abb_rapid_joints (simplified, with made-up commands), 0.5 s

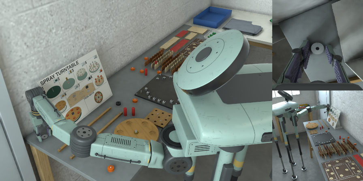R joints 3 101 92 55 -99 -92 2, 804 -351 19, 3 -3 -100, -87 -50 -1, 40. Torso joints 605. Base. Camera 468 742 992, -10 -82 -56, -99 12 -1
MoveAbsJ [3.4,100.8,92.0,54.6,-99.5,-91.9,2.2], v10, fine, tool0;
g_MoveTo 40.0;
Set_torso [604.6];
Set_base [0.0,0.0,0.0];

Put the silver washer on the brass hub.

MoveAbsJ [3.2,100.7,92.1,55.0,-99.4,-91.7,2.0], v10, fine, tool0;
g_MoveTo 30.0;
